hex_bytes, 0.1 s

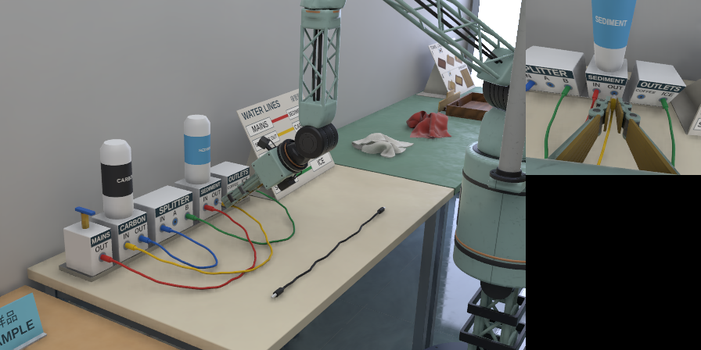R -73 676 1768, -64 64 42, 55 0 83, 12. Camera 748, 1 32 95, 100 -2 0

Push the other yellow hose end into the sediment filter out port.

8097F88078188007EDFF7
